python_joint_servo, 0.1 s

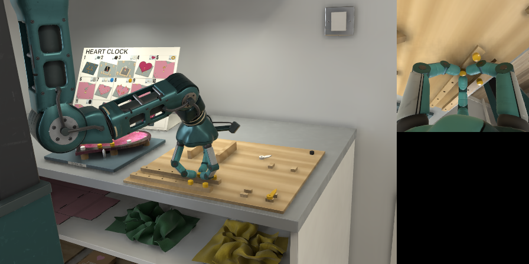R joints 23 -10 111 23 -68 144, 366 -80 877, 0 0 -100, -98 -19 0, 15, tips 0 -15 136, 14 8 136, -14 8 137. Torso joints 800. Base. Camera -411 -641 1314, 77 55 -32, 56 -82 -7
arm.servo_j([0.405, -0.183, 1.944, 0.398, -1.185, 2.510])
arm.gripper.move(0.015)
arm.move_thumb(0.000, -0.015, 0.136)
arm.move_index(0.014, 0.008, 0.136)
arm.move_middle(-0.014, 0.008, 0.137)
torso.move(0.800)
base.move(0.000, 0.000, 0.000)

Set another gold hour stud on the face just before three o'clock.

arm.gripper.move(0.007)
arm.move_thumb(0.000, -0.011, 0.136)
arm.move_index(0.010, 0.006, 0.136)
arm.move_middle(-0.009, 0.005, 0.137)
